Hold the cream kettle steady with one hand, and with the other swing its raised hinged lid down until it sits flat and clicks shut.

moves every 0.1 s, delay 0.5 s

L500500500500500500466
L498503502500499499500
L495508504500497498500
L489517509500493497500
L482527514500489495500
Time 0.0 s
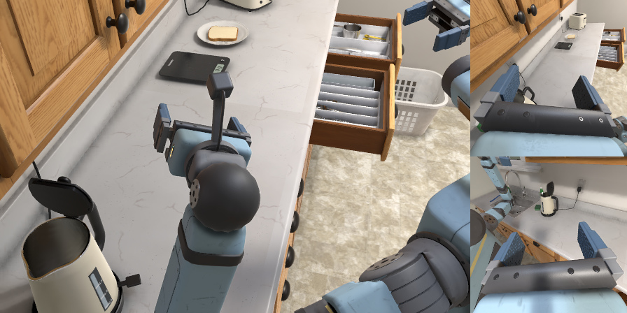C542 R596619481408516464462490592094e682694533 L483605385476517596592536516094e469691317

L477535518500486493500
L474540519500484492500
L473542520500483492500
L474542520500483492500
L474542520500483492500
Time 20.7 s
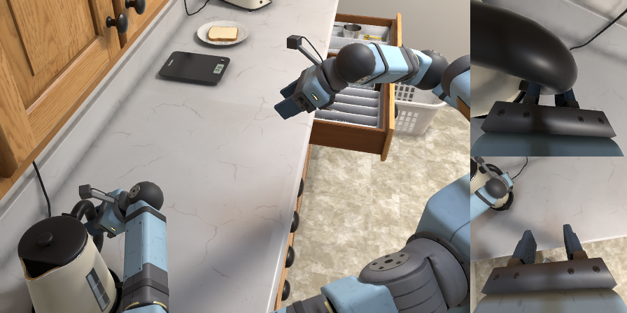C542 R523652461430568522529500596049e621663513 L411717432419558510509495599026e466694329

hold
L503498500
L507495500
L513491499
L520486497
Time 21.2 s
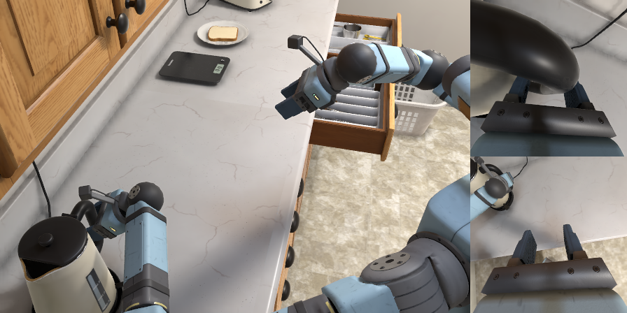C542 R523652460430568522529500596049e621663513 L411717432419558511509494599060e466694329

L526480496
L531476496
L533473495
L534472495
L532472495
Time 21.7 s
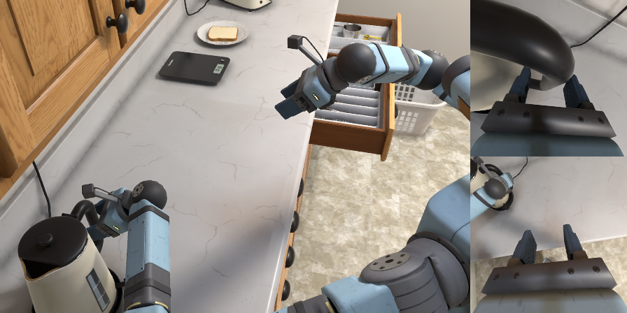C542 R523652461430568522529500596049e621663513 L415714432419558511509494599060e466693327

L529475496
L523481497
L515488498
L508494499
L503497500
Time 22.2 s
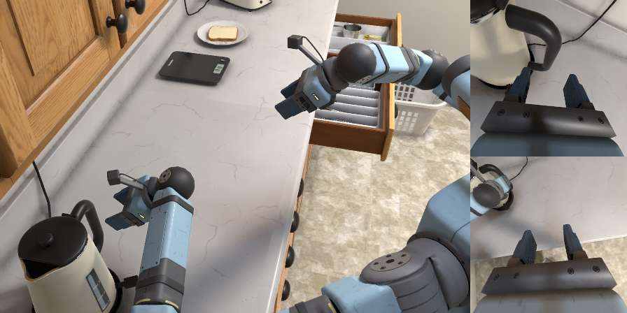C542 R523652461430568522529500596049e621663513 L433700429419558511509494599060e466689325

hold
hold
hold
hold
hold
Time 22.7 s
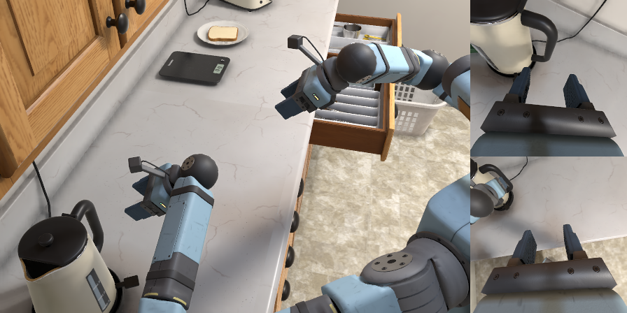C542 R523652461430568522529500596049e621663513 L442692428419558511509494599060e465688326

hold
hold
hold
hold
hold
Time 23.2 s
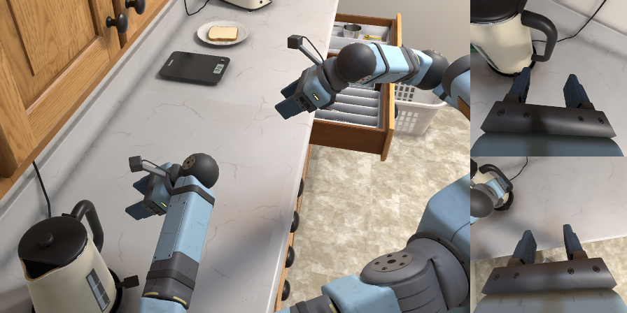C542 R523652461430568522529500596049e621663513 L442692428419558511509494599060e465688326

hold
hold
hold
hold
hold
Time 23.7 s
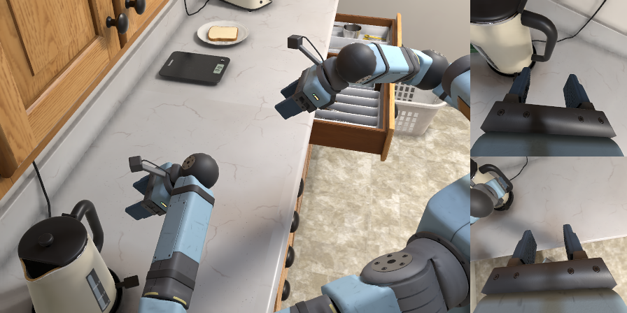C542 R523652461430568522529500596049e621663513 L442692428419558511509494599060e465688326

done
